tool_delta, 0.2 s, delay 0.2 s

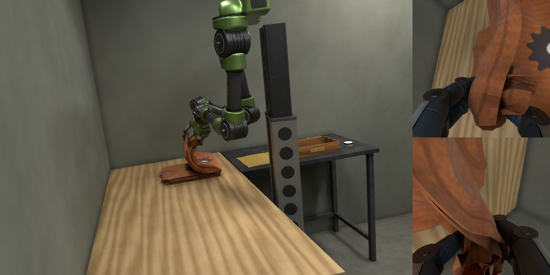R -177 438 2187, -68 72 16, -74 -66 -17, 1, tips 0 -13 146, 12 5 148, -12 6 148. L -138 440 1999, -63 68 37, 77 62 18, 0, tips 0 11 146, 12 -6 147, -12 -6 148. Base. Camera 646, -2 20 98, 99 12 0

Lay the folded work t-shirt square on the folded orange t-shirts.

R508506527507500498499t500519491i500483492m500483492 L487493524493500496500t500481491i500515493m500516492 B500500500
